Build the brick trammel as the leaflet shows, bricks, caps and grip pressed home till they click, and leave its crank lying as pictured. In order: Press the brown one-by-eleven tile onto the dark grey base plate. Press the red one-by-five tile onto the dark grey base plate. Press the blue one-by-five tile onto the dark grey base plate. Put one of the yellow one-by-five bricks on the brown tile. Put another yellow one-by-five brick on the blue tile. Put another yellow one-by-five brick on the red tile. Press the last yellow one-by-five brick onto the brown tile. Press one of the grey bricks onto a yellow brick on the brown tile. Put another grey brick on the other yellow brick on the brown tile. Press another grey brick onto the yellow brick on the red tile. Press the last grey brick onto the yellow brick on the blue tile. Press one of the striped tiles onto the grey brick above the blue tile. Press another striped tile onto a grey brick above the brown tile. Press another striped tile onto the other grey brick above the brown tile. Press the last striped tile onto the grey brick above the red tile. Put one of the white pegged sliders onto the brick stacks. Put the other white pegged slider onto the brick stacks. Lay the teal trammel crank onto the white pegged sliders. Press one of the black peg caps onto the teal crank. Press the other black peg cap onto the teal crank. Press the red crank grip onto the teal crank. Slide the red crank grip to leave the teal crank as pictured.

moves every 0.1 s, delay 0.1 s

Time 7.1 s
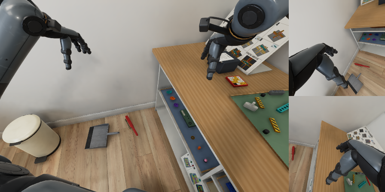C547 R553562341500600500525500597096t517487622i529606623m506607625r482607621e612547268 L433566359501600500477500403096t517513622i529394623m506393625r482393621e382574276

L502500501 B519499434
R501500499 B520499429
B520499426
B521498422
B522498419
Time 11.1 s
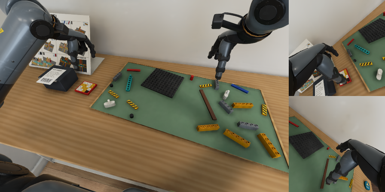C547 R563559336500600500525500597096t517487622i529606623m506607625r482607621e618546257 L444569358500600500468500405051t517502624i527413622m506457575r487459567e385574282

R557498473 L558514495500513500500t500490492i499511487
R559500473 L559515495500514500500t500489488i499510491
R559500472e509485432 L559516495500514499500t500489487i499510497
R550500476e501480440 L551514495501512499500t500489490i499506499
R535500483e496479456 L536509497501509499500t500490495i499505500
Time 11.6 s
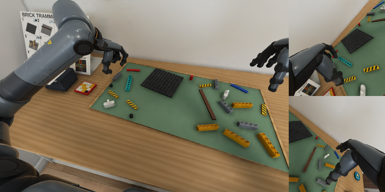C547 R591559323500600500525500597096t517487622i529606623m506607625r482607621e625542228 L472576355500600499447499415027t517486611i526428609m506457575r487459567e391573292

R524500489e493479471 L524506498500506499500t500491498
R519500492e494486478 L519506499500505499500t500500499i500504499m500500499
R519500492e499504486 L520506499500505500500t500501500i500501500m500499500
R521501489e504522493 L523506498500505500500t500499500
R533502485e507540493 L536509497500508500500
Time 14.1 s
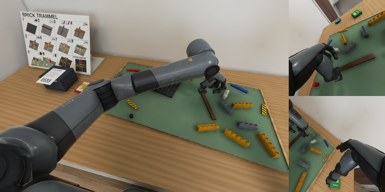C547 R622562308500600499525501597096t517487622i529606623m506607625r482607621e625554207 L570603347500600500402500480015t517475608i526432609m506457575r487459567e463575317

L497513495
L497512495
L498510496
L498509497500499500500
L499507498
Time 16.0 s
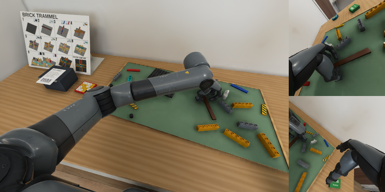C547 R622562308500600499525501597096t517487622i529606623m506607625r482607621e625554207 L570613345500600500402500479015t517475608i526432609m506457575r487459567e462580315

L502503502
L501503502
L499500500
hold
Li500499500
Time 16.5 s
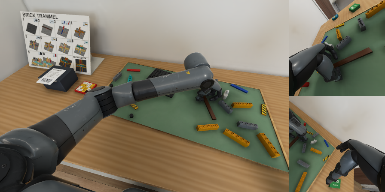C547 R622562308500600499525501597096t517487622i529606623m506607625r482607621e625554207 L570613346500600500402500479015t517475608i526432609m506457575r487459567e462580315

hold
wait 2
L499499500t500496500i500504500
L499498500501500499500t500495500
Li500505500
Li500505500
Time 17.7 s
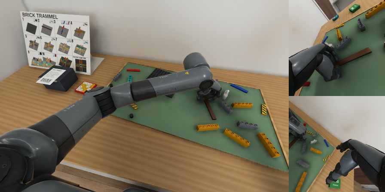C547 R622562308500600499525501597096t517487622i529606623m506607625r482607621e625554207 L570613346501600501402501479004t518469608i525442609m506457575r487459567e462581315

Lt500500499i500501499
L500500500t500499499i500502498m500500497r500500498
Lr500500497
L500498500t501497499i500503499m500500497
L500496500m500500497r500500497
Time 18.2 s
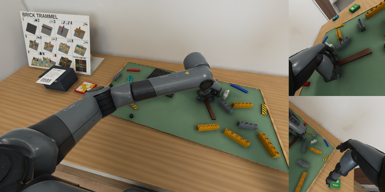C547 R622562308500600499525501597096t517487622i529606623m506607625r482607621e625554207 L570612346501600501402501479003t517469608i525443609m506457572r487459564e462580315

L499489500
L499482500t500497499m500500498
L500475500
L498473501500499500500
L485479510500492500500
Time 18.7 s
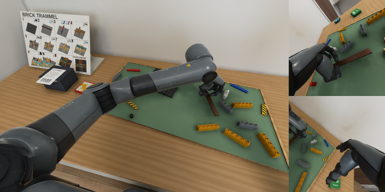C547 R622562308500600499525501597096t517487622i529606623m506607625r482607621e625554207 L570603346501600501402501479003t517469608i525443609m506457570r487459562e462577316

L470488520500484500500
L457495529499478500500
L450499534499475500500
L448500535500473500500
L449500535500473500500
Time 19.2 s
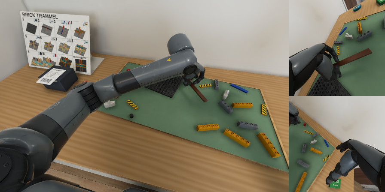C547 R622562308500600499525501597096t517487622i529606623m506607625r482607621e625554207 L549599360501600501416501445003t517469608i525443609m506457570r487459562e450578317

L449500535500473501500
L449502534500474501500
L454510531500475500500e478502496
L463519526500478500500
L477521516500484501500
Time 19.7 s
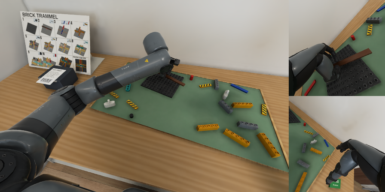C547 R622562308500600499525501597096t517487622i529606623m506607625r482607621e625554207 L523602378501600501453501412003t517469608i525443609m506457570r487459562e435581315

L490520507500490501500
L498511502501495500500
hold
hold
L501502500498500501500
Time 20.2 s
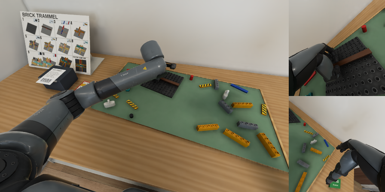C547 R622562308500600499525501597096t517487622i529606623m506607625r482607621e625554207 L518608381501600501465501406003t517469608i525443609m506457570r487459562e433584313

L502504501497499502500
L501504501498499501500
L500502501
L499502500
L500502500
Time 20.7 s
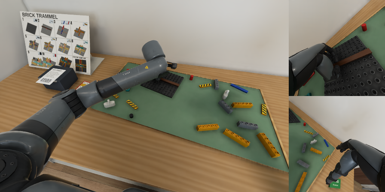C547 R622562308500600499525501597096t517487622i529606623m506607625r482607621e625554207 L518610381499600498466498406003t517469608i525443609m506457570r487459562e434584314

L500502500
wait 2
L500501500t501498500i500502499
L500500500t500500501i500501500
Lt500501500i500499500
L500500499t500502500i500498500
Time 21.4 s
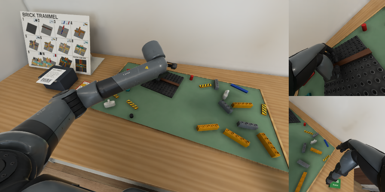C547 R622562308500600499525501597096t517487622i529606623m506607625r482607621e625554207 L518610381499600498466498406003t517469608i525443609m506457570r487459562e434584314

L503498497501500500500t500503499i500497500
L506496495502500500500t500503500i500495500m500500501r500500501
L508496494502500499500t500501500i500495500m500500503r500500503
L509497494t500499500m500500504
L505499496501500500500m500500504r500500503
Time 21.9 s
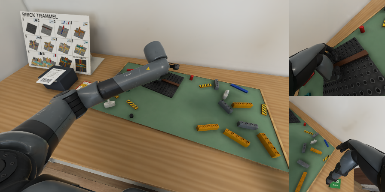C547 R622562308500600499525501597096t517487622i529606623m506607625r482607621e625554207 L521609380500600500466500406008t517472608i525439609m506457571r487459563e435584314

hold
hold
Lr500500501
Lt500497500i500503500
Lt500495500i499505500
hold
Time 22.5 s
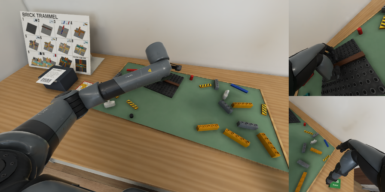C547 R622562308500600499525501597096t517487622i529606623m506607625r482607621e625554207 L522609379500600501466501406007t517470607i525437609m506457574r487460566e436584314

Li499505500
Lt500498500i499505499
Lt500498500i499505500
Lt500497500i499505500
Lt500497500i500505500
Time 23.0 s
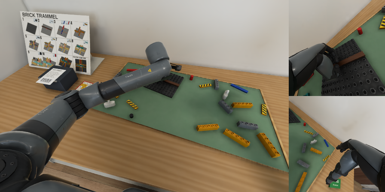C547 R622562308500600499525501597096t517487622i529606623m506607625r482607621e625554207 L522609379500600501466501406000t517465607i525445609m506457574r487459567e436584314

Lt500496500
Lt500496500
L500501500t500496500
L500505500t500500499
L500510500t501498498i500503498m500500499r500500499
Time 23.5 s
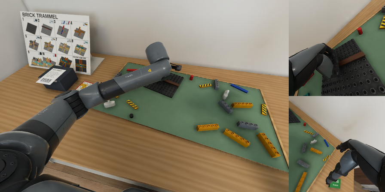C547 R622562308500600499525501597096t517487622i529606623m506607625r482607621e625554207 L522609379500600501466501406000t517461608i524449609m506457574r487459567e436584314

L500514500t501496498i500505497m500500498r500500497
L500517500t502490496i499509495m500500497
L499517500t503486494i499513492m500500497r500500497
Lm500500497r500500497
Lm500500497
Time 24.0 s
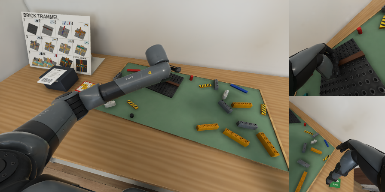C547 R622562308500600500525500597096t517487622i529606623m506607625r482607621e625554208 L523610380501600502466503406000t516460605i524452607m506457571r487459563e436585314

Lm500500497r500500497
Li499511493m500500497r500500497
Lm500500497
L499517500m500500497r500499497
L499520500m500500497
L498524500m500499498
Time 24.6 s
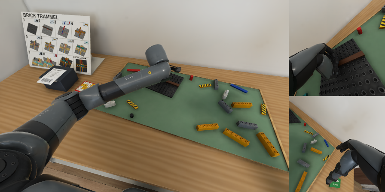C547 R622562308500600500525500597096t517487622i529606623m506607625r482607621e625554208 L523610380501600503466503406000t516460605i524452606m506456566r487459558e436585314

Lm500499498r500499499
L498524501
Lm500499499r500499499
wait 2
L498528501
L498530501
L498531501
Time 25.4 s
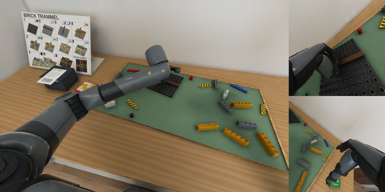C547 R622562308500600500525500597096t517487622i529606623m506607625r482607621e625554208 L523610380502600503466504406000t516460604i524452606m506455563r486457556e436586314

hold
hold
L499515500498500501500
L499502500500500500500
L500498500
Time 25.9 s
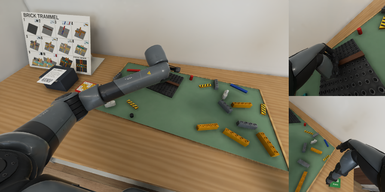C547 R622562308500600499525501597096t517487622i529606623m506607625r482607621e625554207 L522610379503600503466504406000t516459605i524452607m506455563r486457556e435586313

L500496500
L500496501499500502500t504487494
L501500502498500503500t504488494
L500509502t504489494i499510493
L499516501499500500500t504491495i500509494m500500501r500500501
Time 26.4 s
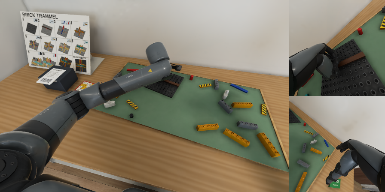C547 R622562308500600499525501597096t517487622i529606623m506607625r482607621e625554207 L522609379500600501466501406000t515458606i524452608m506455563r486457556e436585314

L498521499t504489494i499510493e496505497
L497528499t504487494i499511492
L497529500i499511493
Lt505488496
Li499510495m500500499r500500499
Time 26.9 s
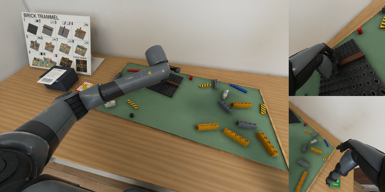C547 R622562308500600500525500597096t517487622i529606623m506607625r482607621e625554208 L523611381502600503466504406000t514456602i524452605m506455564r486457557e436586315

Lt505490498i499510496
hold
hold
L496529500
L496531500
hold
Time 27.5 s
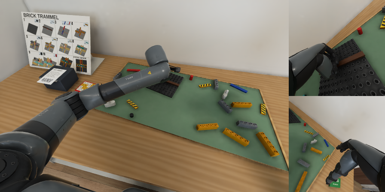C547 R622562308500600500525500597096t517487622i529606623m506607625r482607621e625554208 L523611381502600503466504406000t514456602i524452604m506455563r486457556e436586315

L496531500497500503500
hold
hold
L498515500498500501500t504492499i499508497m500500501r500500501
L500500500500500500500t504501502i500499501m500501505r500501505
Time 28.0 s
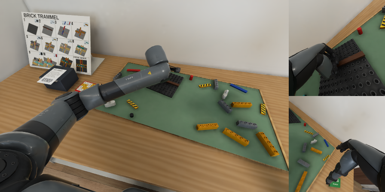C547 R622562308500600500525500597096t517487622i529606623m506607625r482607621e625554208 L523611381502600504466504406000t514456602i524452604m506455563r486457556e436586315

L500492500t502511504i501489503m500501510r500503507
L500487500t502514504i501485503m500500508r500501506
L500489499t502512503m500500506r500500506
Lm500500504r500500504
hold
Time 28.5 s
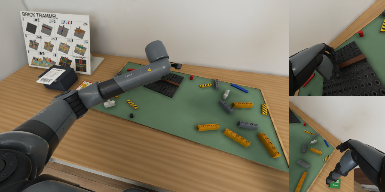C547 R622562308500600499525500597096t517487622i529606623m506607625r482607621e625554207 L523606379502600504466504406006t517469608i525438609m506456573r487459565e436584314

hold
hold
hold
L500499498499500501500t500502500i500498500
L500498497498501502500
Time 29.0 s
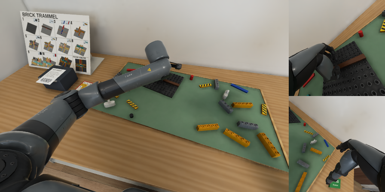C547 R622562308500600499525501597096t517487622i529606623m506607625r482607621e625554207 L523606379502600504466504406008t517471608i525437609m506456575r487460566e436584314

Li500498500
hold
hold
hold
L500503500
L500505500501499500500
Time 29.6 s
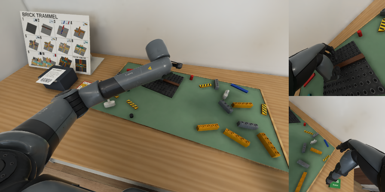C547 R622562308500600499525501597096t517487622i529606623m506607625r482607621e625554207 L523606379500600502465502406011t517472608i526435609m506456575r487460566e436583314

L500506500
L500506499
L500506500500500499500
L500505500
L500503500
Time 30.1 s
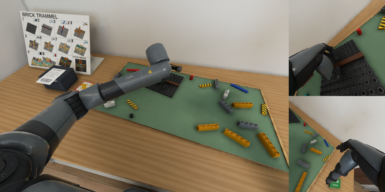C547 R622562308500600499525501597096t517487622i529606623m506607625r482607621e625554207 L523609378501600503466503406011t517472608i526435609m506456575r487460566e436585313

hold
hold
L503499499500500501500t501497500i500503500
L506498498t500495500i499505500
hold
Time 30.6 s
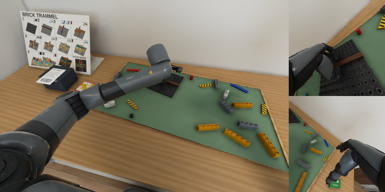C547 R622562308500600499525501597096t517487622i529606623m506607625r482607621e625554207 L524609378500600503466503406009t517471608i526436609m506456575r487460566e436585313

Lt500497500i500505500
L500500499i499505500
Li499505500
Lt500498500i499505500
L500499500t500497500i499506500
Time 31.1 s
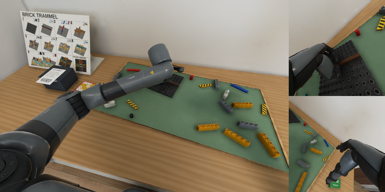C547 R622562308500600499525501597096t517487622i529606623m506607625r482607621e625554207 L524609378500600503466503406001t517467608i525444609m506456575r487460566e437585314

L500498500t500496500
L500497500t500496500
L500494500t500495500
L500491500t500495500
L500489500t500495499i500501499
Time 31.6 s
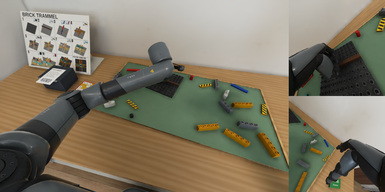C547 R622562308500600499525501597096t517487622i529606623m506607625r482607621e625554207 L525607378500600503466502406000t517462608i524449609m506456575r487460566e437584314

L499489500t501498498i500503498m500500499
Lm500500497r500500498
L500499500r500500497
Lm500500497
Lt500498499m500500497r500500497
hold
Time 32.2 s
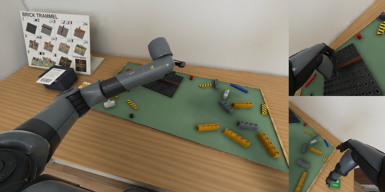C547 R622562308500600499525501597096t517487622i529606623m506607625r482607621e625554207 L524604378500600503466502406000t517461607i524450609m506456571r487460563e438583315

L499501500499500500500t500501500i500498500m500500499r500500499
L498503501t500507501i501491500m500500503r500500503
L497505502t500511500i501487500m500500505r500500505
L496505502t500510500i501488500
L497504502499500500500m500500502
L498504502
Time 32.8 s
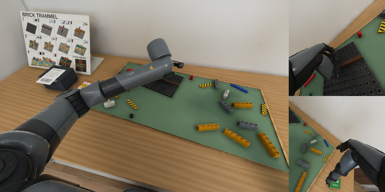C547 R622562308500600499525501597096t517487622i529606623m506607625r482607621e625554207 L523606378500600502466502406006t517470607i525438609m506456574r487460566e437584314

L499506501
L499507500e498499500
L499507500
L500505500
L500503500
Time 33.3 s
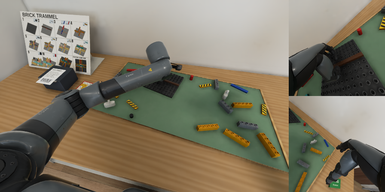C547 R622562308500600499525501597096t517487622i529606623m506607625r482607621e625554207 L523609379500600501466501406010t517472607i526435609m506456575r487460567e436584314

L500501500
hold
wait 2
L500501500
L499502500
L499503500500500501500
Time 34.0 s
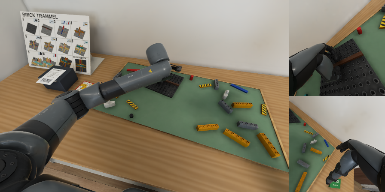C547 R622562308500600499525501597096t517487622i529606623m506607625r482607621e625554207 L523610379500600501466501406010t517472607i526435609m506456575r487460567e436584314

L500503500
hold
L500501500
L500500500
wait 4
Lt501500501
L500499500t500495500i499504500
L500498500500500499500
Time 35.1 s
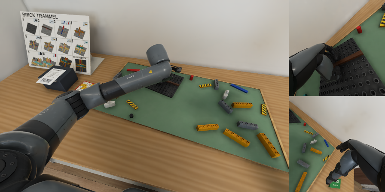C547 R622562308500600499525501597096t517487622i529606623m506607625r482607621e625554207 L523611379499600501466500406010t517472607i526435609m506456575r487460567e436585314

L500498500t500496500i500505500
L499498500i499505500
Lt500499500
Lt500498500i499505500
Lt500497500i500505500
